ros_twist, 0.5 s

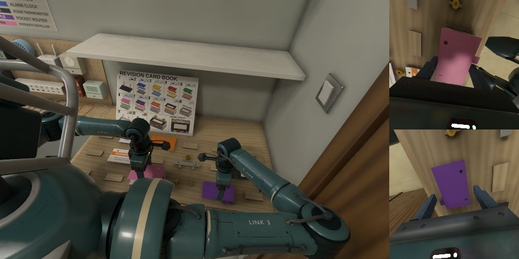R 335 -385 52, 0 0 -100, 100 -3 0, 88. L 342 -96 87, -1 -1 -100, -100 2 1, 75. Base. Camera -96 -286 700, 76 3 -65, 9 -99 6

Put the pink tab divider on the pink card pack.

right_twist: {linear: {x: 0.000, y: 0.000, z: 0.000}, angular: {x: 0.00, y: 0.00, z: 0.00}}
right_gripper: {position: 0.088}
left_twist: {linear: {x: 0.000, y: -0.001, z: -0.018}, angular: {x: 0.00, y: 0.00, z: 0.00}}
left_gripper: {position: 0.069}
cmd_vel: {linear: {x: 0.000, y: 0.000}, angular: {z: 0.000}}
